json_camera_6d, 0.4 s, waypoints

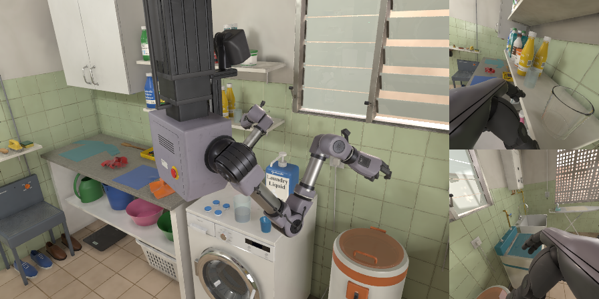R 545 80 1210, 44 45 78, 80 20 -57, 84, tips 15 -3 124, 25 96 126, 5 96 125, -11 40 66, -27 38 59. L 166 -143 1833, 47 35 81, 81 19 -55, 96, tips 15 11 123, 26 -104 125, 5 -105 125, -11 -40 66, -27 -38 59. Base. Camera 1922, -5 -92 -39
{"right": {"position": [0.545, 0.080, 1.210], "rotation": [0.406, -0.873, 0.270, 0.801, 0.198, -0.565], "gripper": 0.084, "thumb": [0.015, -0.003, 0.124], "index": [0.025, 0.096, 0.126], "middle": [0.005, 0.096, 0.125], "ring": [-0.011, 0.040, 0.066], "little": [-0.027, 0.038, 0.059]}, "left": {"position": [0.166, -0.143, 1.833], "rotation": [0.351, -0.916, 0.196, 0.811, 0.192, -0.553], "gripper": 0.096, "thumb": [0.015, 0.011, 0.123], "index": [0.026, -0.104, 0.125], "middle": [0.005, -0.105, 0.125], "ring": [-0.011, -0.040, 0.066], "little": [-0.027, -0.038, 0.059]}, "base": [0.000, 0.000, 0.000]}

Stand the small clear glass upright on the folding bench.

{"right": {"position": [0.545, 0.080, 1.210], "rotation": [0.407, -0.872, 0.271, 0.801, 0.198, -0.565], "gripper": 0.084, "thumb": [0.015, -0.003, 0.124], "index": [0.025, 0.096, 0.126], "middle": [0.005, 0.097, 0.125], "ring": [-0.011, 0.040, 0.067], "little": [-0.027, 0.037, 0.060]}, "left": {"position": [0.213, -0.158, 1.891], "rotation": [0.346, -0.917, 0.198, 0.810, 0.185, -0.556], "gripper": 0.084, "thumb": [0.015, 0.003, 0.124], "index": [0.025, -0.099, 0.125], "middle": [0.005, -0.097, 0.125], "ring": [-0.011, -0.040, 0.066], "little": [-0.027, -0.038, 0.060]}, "base": [0.000, 0.000, 0.000]}
